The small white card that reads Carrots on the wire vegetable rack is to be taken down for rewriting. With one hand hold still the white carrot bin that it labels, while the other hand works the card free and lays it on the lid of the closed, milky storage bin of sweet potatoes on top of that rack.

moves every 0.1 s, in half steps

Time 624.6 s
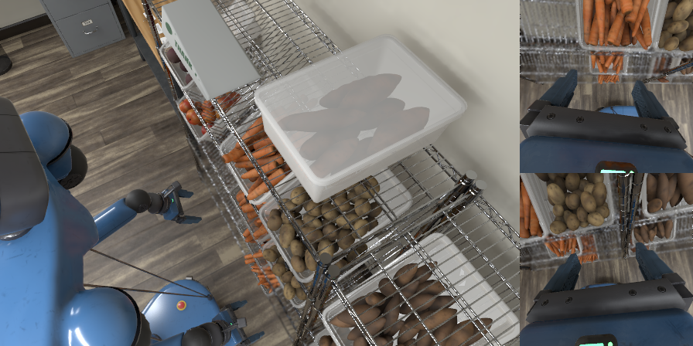C559 R484815306558572538550505414094e375765256 L431816401561575526535504406094e333766337

R500500500500500500460 L500500500500500500460
R501500509502498496460 L507492507501500502460
R504498521508496490460 L517482520499498503460
R503498536516492483460 L528468537499496506500
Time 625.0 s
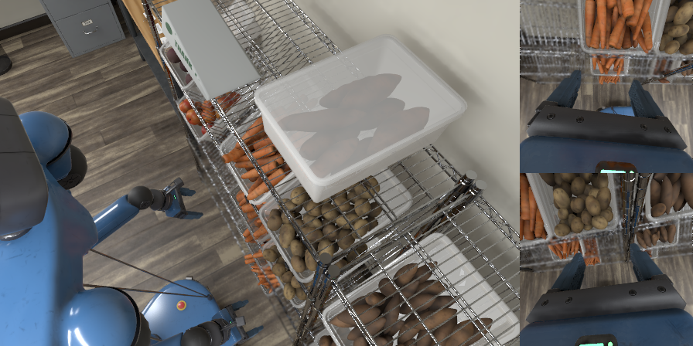C559 R484815309560569541552505415077e376765255 L433814403560576526535504406083e336768338

R505496549520488478463 L532458551500496507460
R505494553520488476500 L528452560500496507460
R503494554522488475500 L523452563497494507500
R502492556524488474500 L517448565496494505500
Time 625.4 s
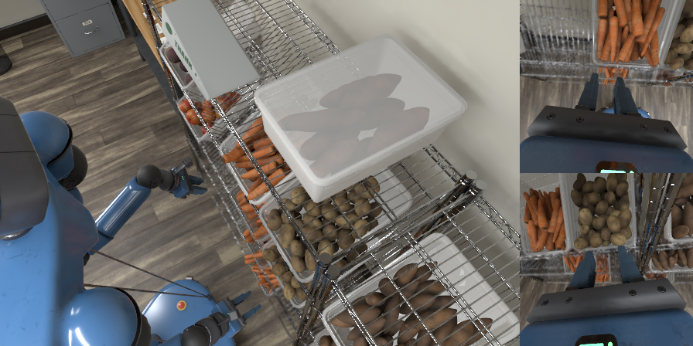C559 R485814320566551556560508421040e380765247 L439804416555579527538505408028e351778347

R501490554524488474500 L511448566496496505500
R499490555524488474500 L503446566498496504500
R495488557524490474500 L499444562497496502500
R494486558522490475500 L497442559
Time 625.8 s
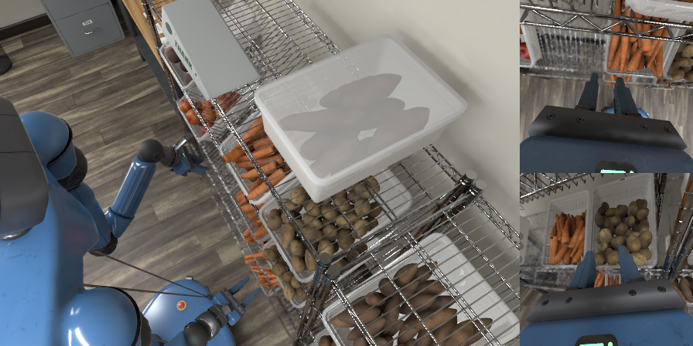C559 R484812333569523569569509428040e391768240 L440790432552581526541503409028e367783359

R493486556522492475500 L496436554497500499500
R489484558523494472500 L500430545501500497500
R486482561523494472500 L508424535503500493500
R484480562523496472500 L525426522504498491500
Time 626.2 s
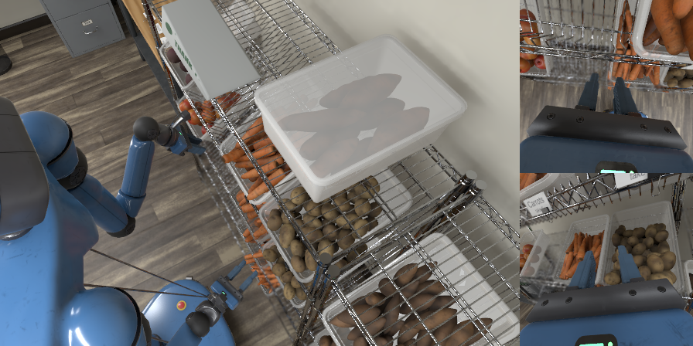C559 R482808346567496574574505433040e407774239 L441774441555579527541502409028e379784375

R481478564523496472500 L546432509505496490500
R477476566524498474500 L555442501507496489500
R475474565524502474500 L554454497507496489500
R473472566524504474500 L545466493506496491500
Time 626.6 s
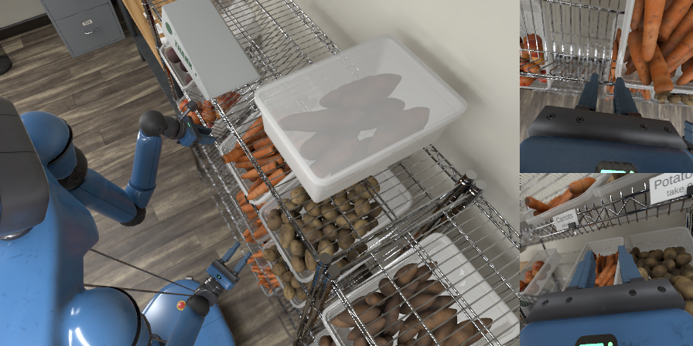C559 R476803361564470571575502434040e421780250 L452763441560573532544503410028e386783383

R472470569524504474500 L535474492505498492500
R471466570524508474500 L521482496503498493500
R471464570522510475500 L508492497
R477464566521510477500 L500498500
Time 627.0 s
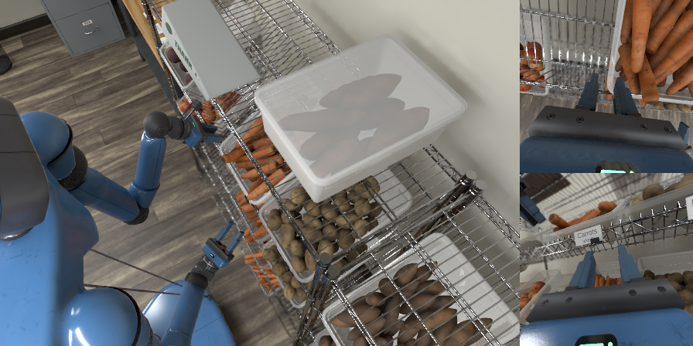C559 R470796376559446560571499429040e428784271 L456760440562571535546504411028e389783385

R485466556519510481500
R491470546514508484500
R496476535511506488500
R499484522507504493500
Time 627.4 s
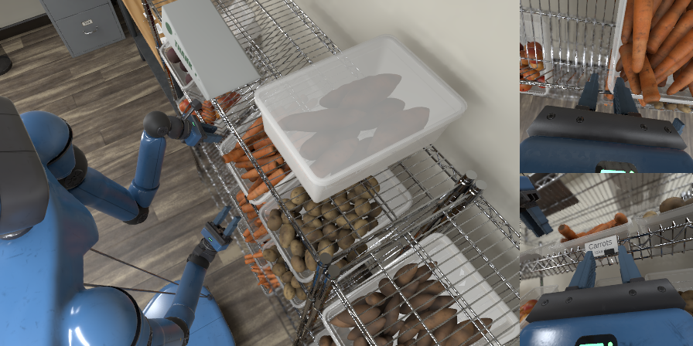C559 R468790386556434549566500425040e429784290 L456760440562571535546504411028e389783385

hold
hold
R501498497500500500500
hold
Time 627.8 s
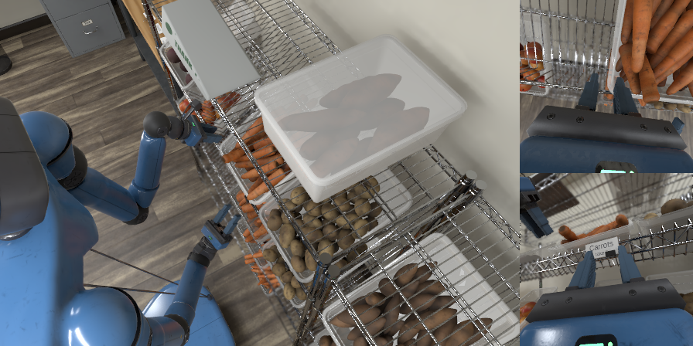C559 R469790386556433549566500425040e430783292 L456760440562571535546504411028e389783385

R501498502500502500500 L502502499500500500497
R509496506500506500500 L512512500500500500497
R517490513500510500500 L523522500
R525486517500516500500 L531530500
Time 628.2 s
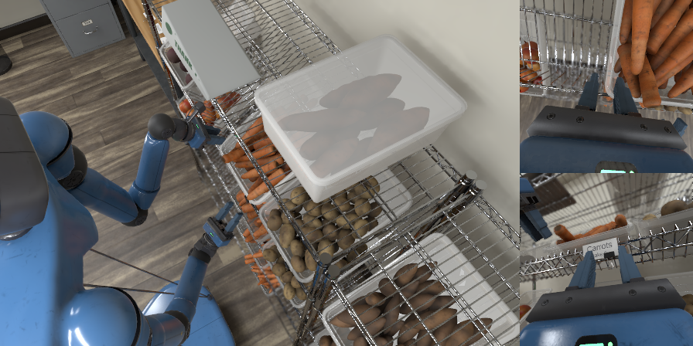C559 R470788387558433547563500422040e430783294 L459762440562571535546504411028e388783383

R529484520500518500500 L534534502500502500500
R527484521500516500500 L530530507
R522488517500514500500 L522524510
R517490513500512500500 L514516508
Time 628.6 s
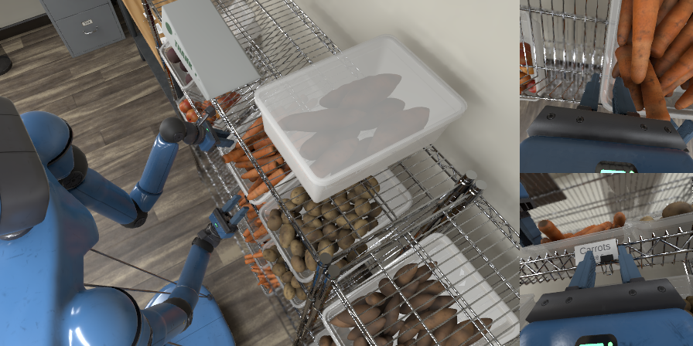C559 R477785392563433538552500414040e431781302 L466770442562571534545504411025e388783382

R514490510500510500500 L509510504500500500494
R509492506
R505496504500502500500 L500500500502500499494
hold
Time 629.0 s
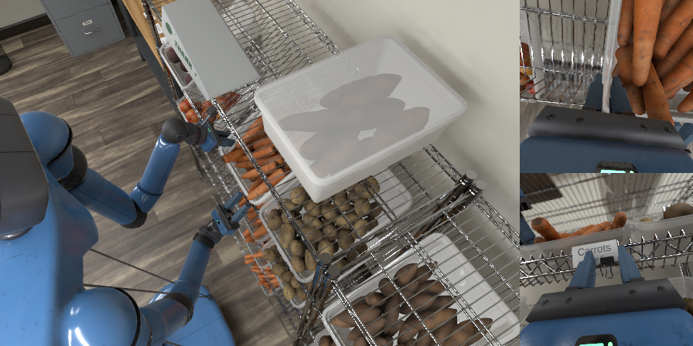C559 R478784393565433536548500412040e432780306 L467771442562571534545503411017e388783382

L500498500500500500494
hold
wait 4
L500496500
hold
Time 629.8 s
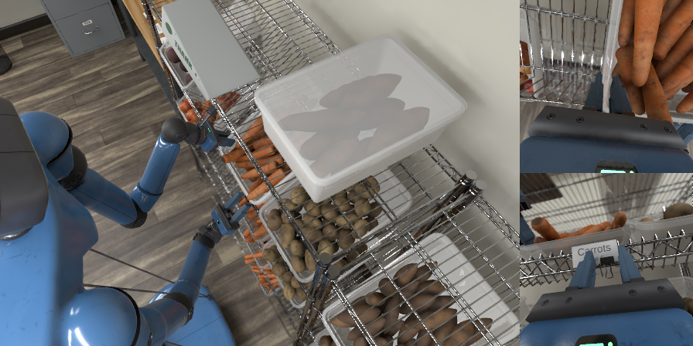C559 R478784393565433536548500412040e432780306 L467771442562571534546502411016e388783382

hold
R501498502500500500494
hold
hold
R503498501501500502494
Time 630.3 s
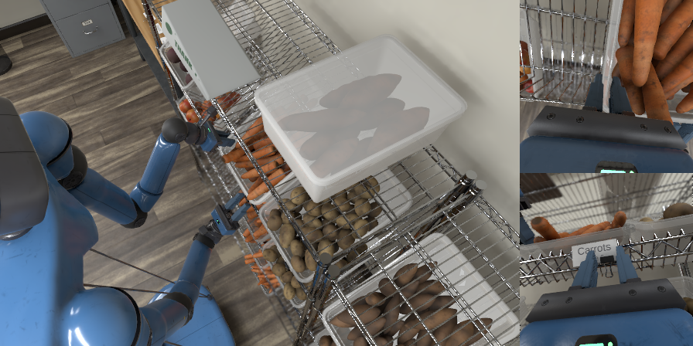C559 R478784393565433536548500412031e432780306 L467771442562571534546502411016e388783382

R501496502501500502494
R500500500500500500494
R500500500500500500494
R500500500500500500494
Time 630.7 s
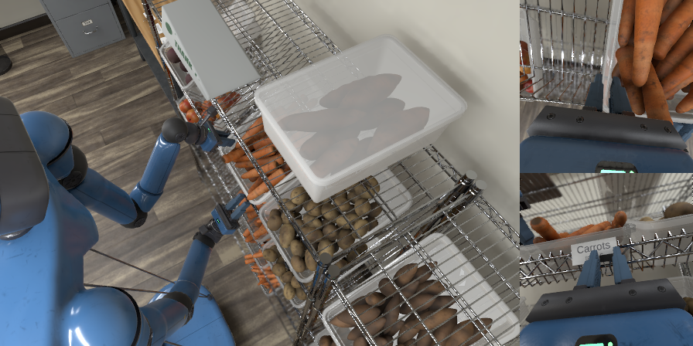C559 R478784393565433535548500412023e432780306 L467771442562571534546502411016e388783382

hold
R500498500500500500494
R499498498
R496500493500498500500
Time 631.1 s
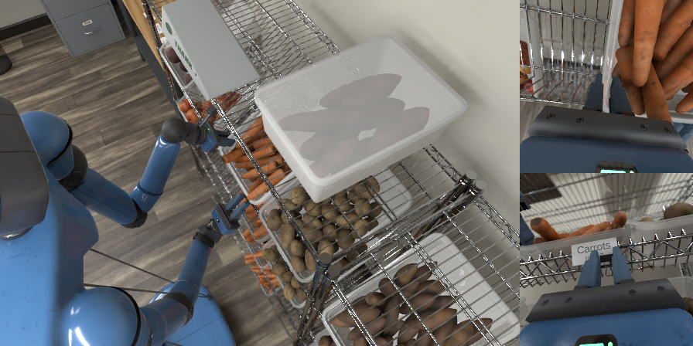C559 R478784393565433536548500412023e432780306 L467771442562571534546502411016e388783382

R489500486500496500500
R480500475500492500500
R473496465500490500500
R477482451503492501500
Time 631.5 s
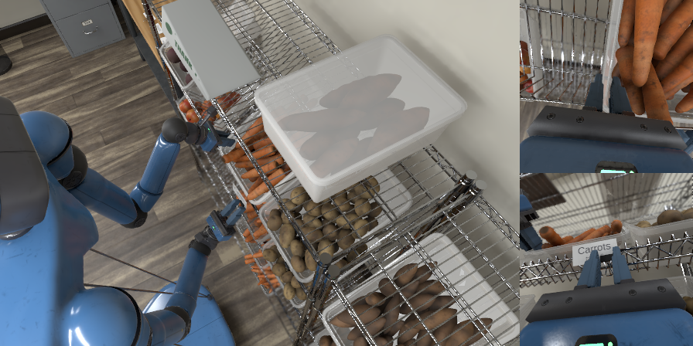C559 R474783387563434539553500415023e430782297 L467771442562571533546502411016e388783382

R483464438504496502500
R488448427503496505500
R490436424504496507500
R493424429505498508500
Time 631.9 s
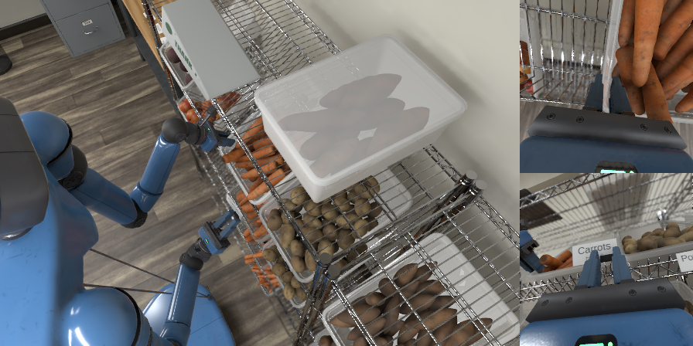C559 R471771372566436540556505417023e428785275 L467771442562571533546502411016e388783382

R499416437506500510500
R507410446507502512500
R513406457508502514500
R516404464508504516500
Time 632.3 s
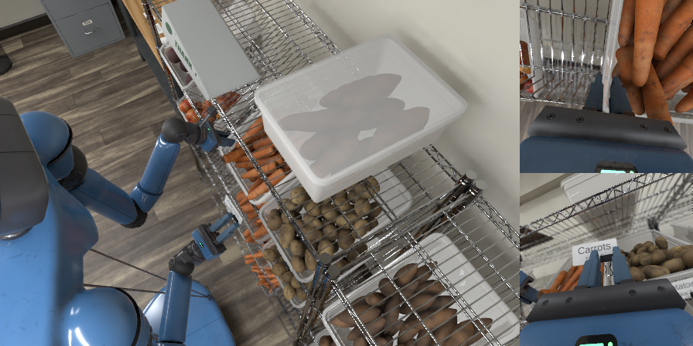C559 R473751361572441536554515417023e428783261 L467771442562571533546502411016e388783382

R520402471508504516500
R523402476507504515500
R524400482510506515500
R528402488510506515500
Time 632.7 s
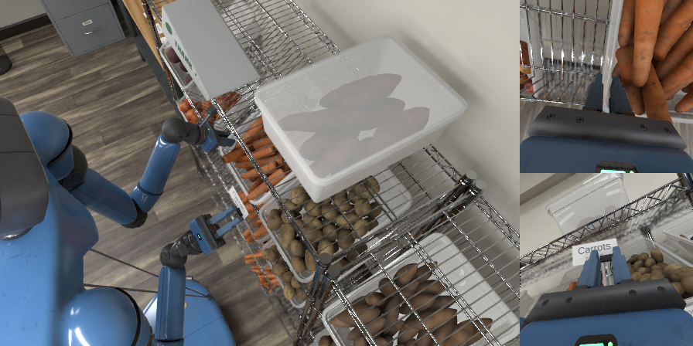C559 R478732357580448531549525416023e428783261 L467771442562571534546502411016e388783382

R530402491510506515500
R529402494510504515500
R531402497511504514500
R533402500510506513500
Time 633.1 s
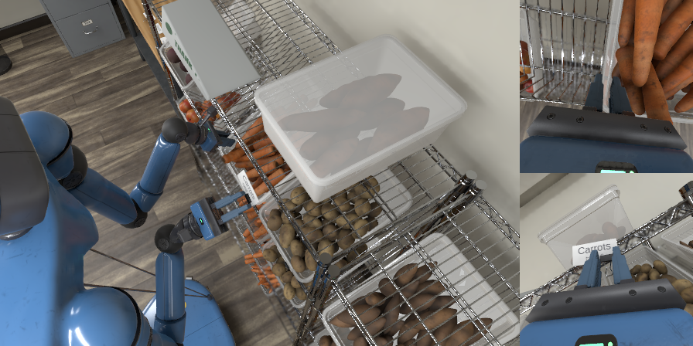C559 R486708355587456523541538417023e428785278 L467771442562571534546502411016e388783382

R533402503508506514500
R530402507507504515500
R531404509508502516500
R531404512508502516500
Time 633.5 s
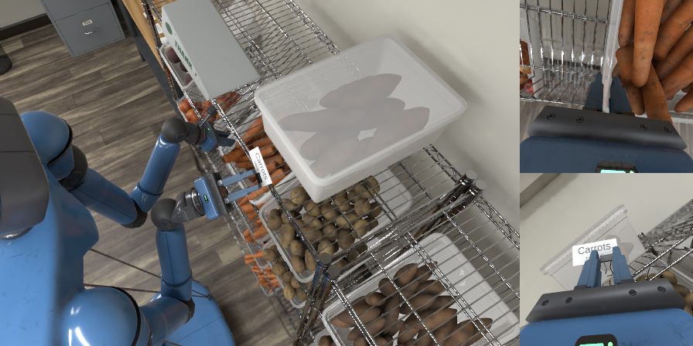C559 R493686357592466518534548419023e433779307 L467771442562571534546502411016e388783382

R533406515503502517500
R535408518502502518500
R534408521501502521500
R540412527499502524500
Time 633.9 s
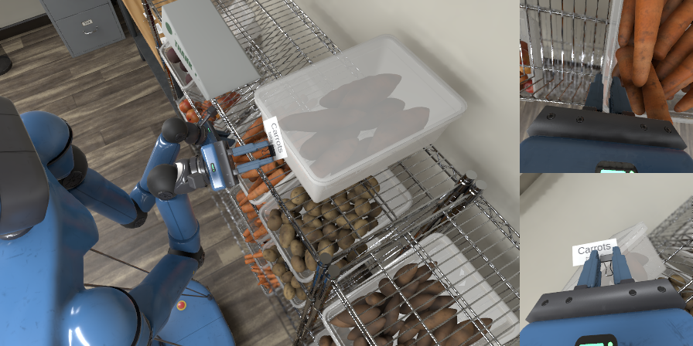C559 R501666362597480516524553419023e440760337 L467771442562571534546502411016e388783382

R544420534496502528500
R552430538493502530500
R557442542490504532500
R559458546488506533500
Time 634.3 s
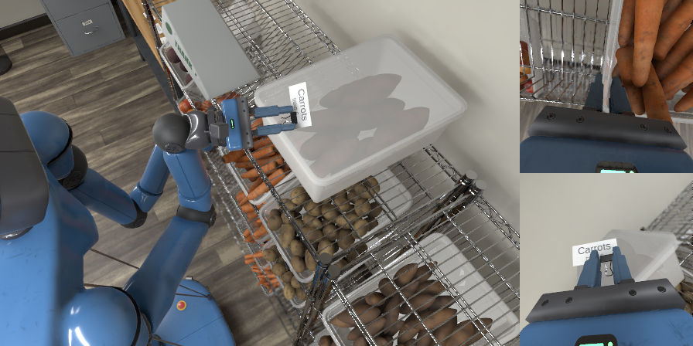C559 R512652372599504513509551415023e451732356 L467771442562571534546502411016e388783382

R557472547488506533500
R556484548487508532500
R554492549484510531500
R552500545483510529500
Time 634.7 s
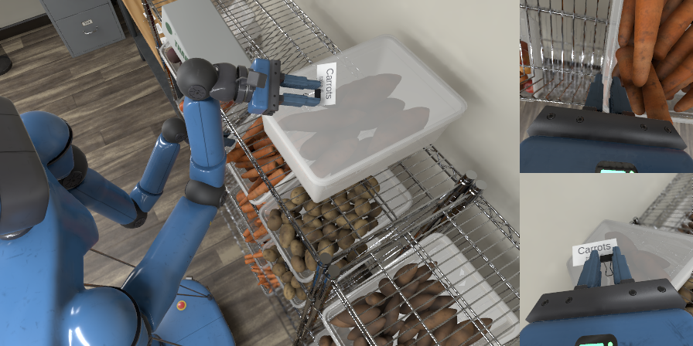C559 R525648382595530504491541409023e460710360 L467771442562571534546502411016e388783382

R548508543483512529500
R547514541482514528500
R543520539481514526500
R540526534481512526500
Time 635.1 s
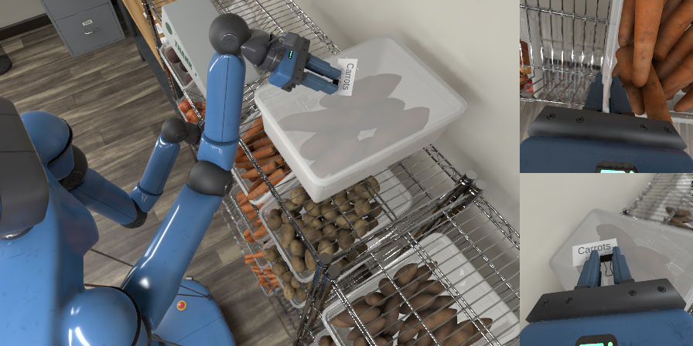C559 R533651390588547491477526406023e466693359 L467771442562571534546502411016e388783382

R538530531480512524500
R533532522480512522500
R525534517483510518500
R518530510485508514500
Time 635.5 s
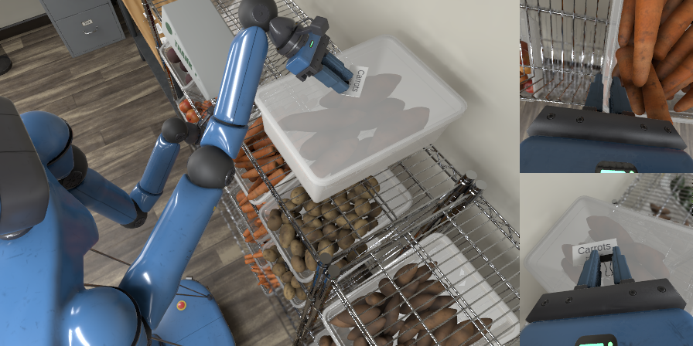C559 R541658396577559474464505407023e468676356 L467771442562571534546502411016e388783382

R511524503489506512500
R504514500
hold
hold
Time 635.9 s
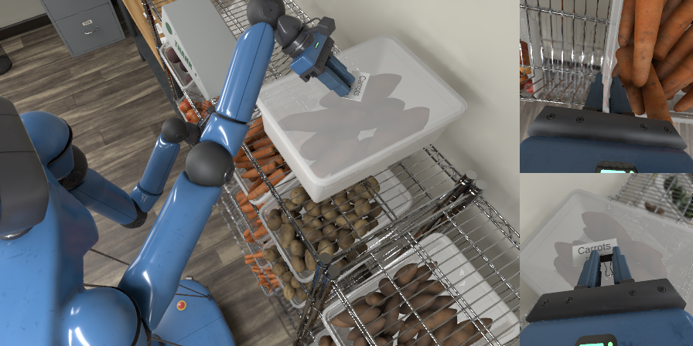C559 R542660396574561470463500407023e468670355 L467771442562571534546502411016e388783382

R500502500
R501512502500500504500
R502522503501498506500
R502526503503498505500
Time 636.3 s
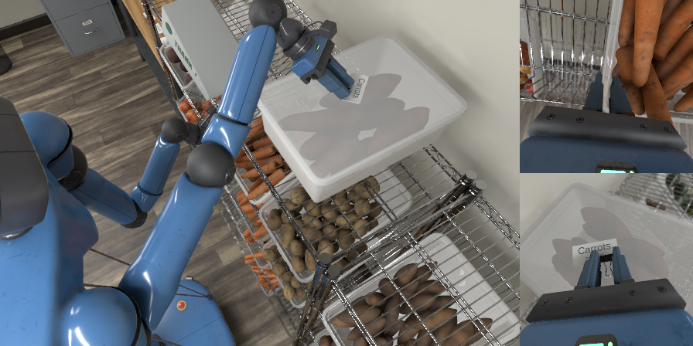C559 R542664397572563472463500407023e469671355 L467771442562571534546502411016e388783382

R502524503503500505500 L500496500504502502504
R501514502500500504500
R500508500
R500504500501500502500
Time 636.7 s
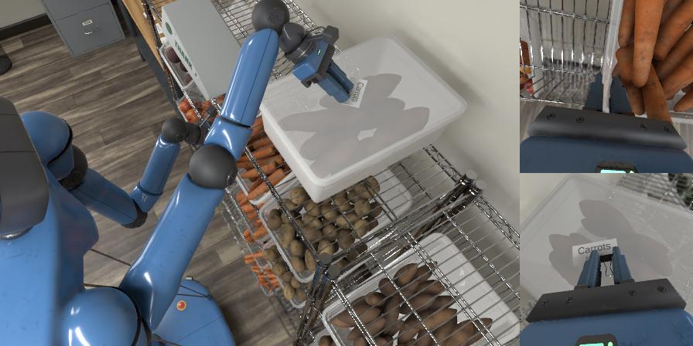C559 R542667397571565472464500407023e470673355 L467771442562571534546502411016e388783382

hold
hold
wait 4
R500498496
hold
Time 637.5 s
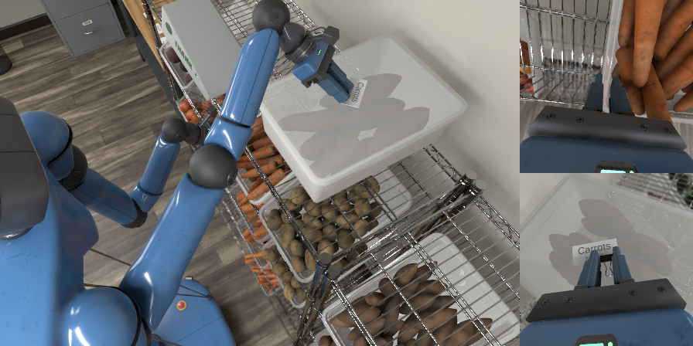C559 R542667397570565472463500407023e470673355 L467771442562571534546502411016e388783382

hold
hold
R500500500500500500517
hold
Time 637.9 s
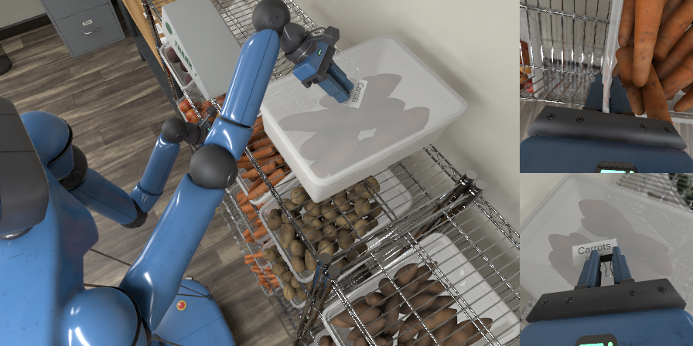C559 R542667397570565472463500407024e470673355 L467771442562571534546502411016e388783382

hold
hold
hold
hold
R498492497499500498516 L500496500503502501514
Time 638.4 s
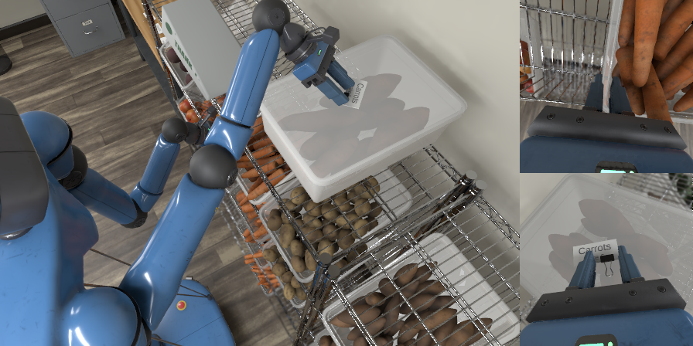C559 R542667397570565472463500407047e470673355 L467771442562571534546502411016e388783382

R497480495499500494500
R492466491497500488500
R484456482493500481500
R473454472490500476500 L492494495
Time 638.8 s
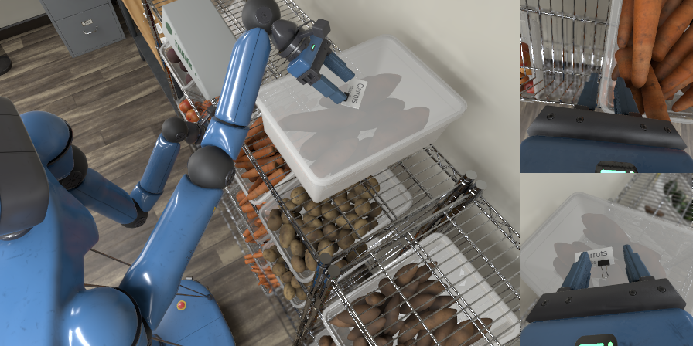C559 R540659394577556470464500407056e468676356 L467770442562571534545503411030e388783382

R464458461488500472500 L481482488
R457466454486500471500 L464474492
R455474450489500471500 L446470503500502500500
R460480454491502475500 L435472517499504498500
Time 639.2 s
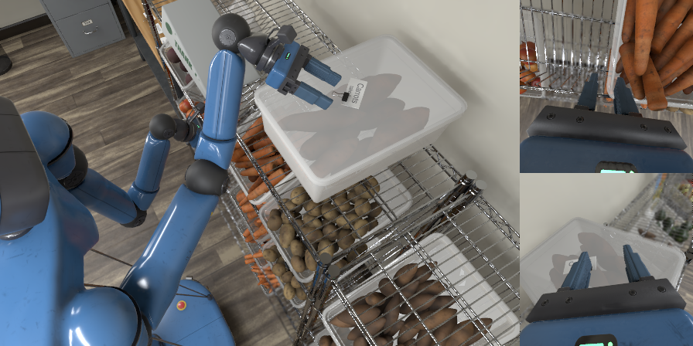C559 R532653386586539468465500406056e463694360 L459765441562571534545503411030e387783382

R468484463492502479500 L433480528498504497500
R478490476493502485500 L440488528497504495500
R491496489496502493500 L452492521500504496500
L470494512
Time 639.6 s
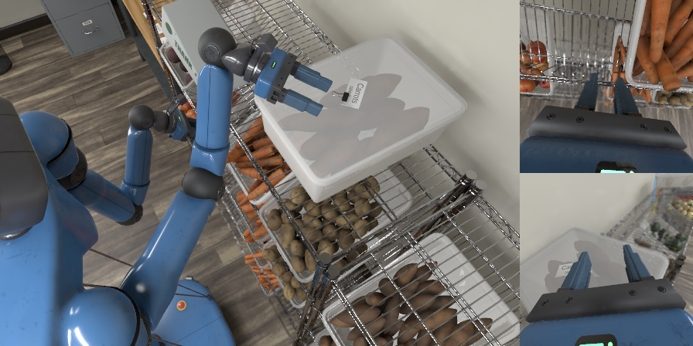C559 R527651380590527465464500407056e460703361 L445761447566568531542501409030e384783384

L489496505
hold
hold
hold
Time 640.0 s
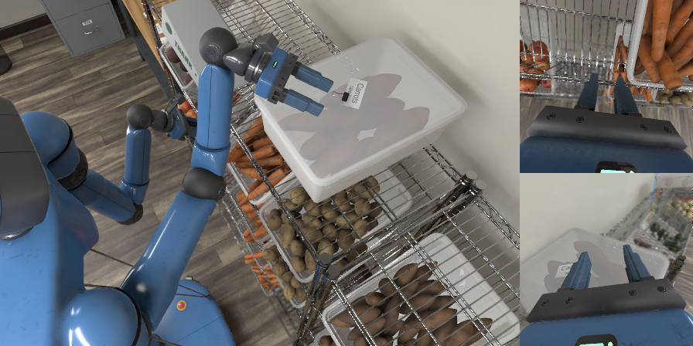C559 R527651380590527465463500407056e460703361 L445761447566569531542501409030e383783385

hold
hold
hold
hold
hold
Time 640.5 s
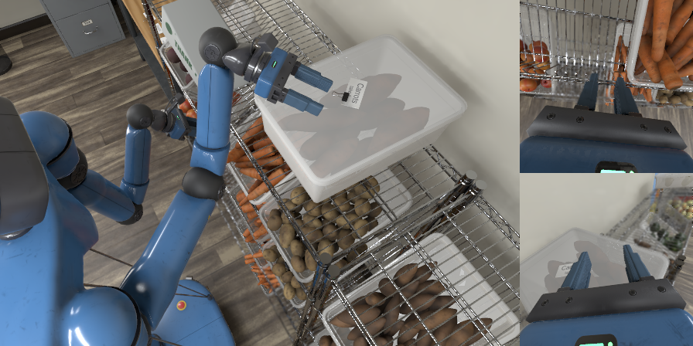C559 R527651380590527465463500407056e460703361 L445761447566569531542501409030e383783385

hold
hold
hold
hold
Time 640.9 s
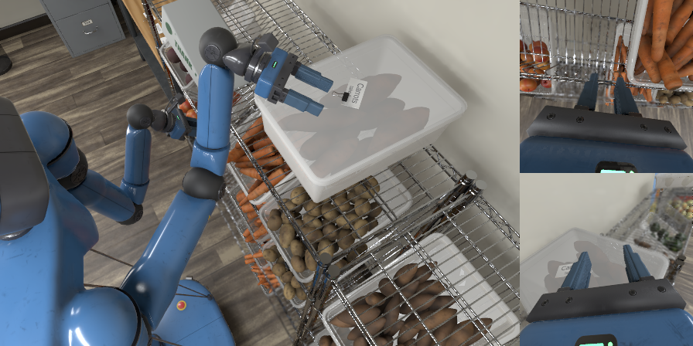C559 R527651380590527465463500407056e460703361 L445761447566569531542501409030e383783385

hold
hold
hold
hold
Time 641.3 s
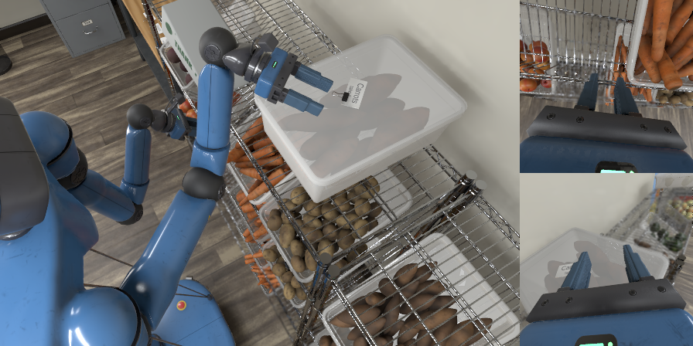C559 R527651380590527465463500407056e460703361 L445761447566569531542501409030e383783385

done
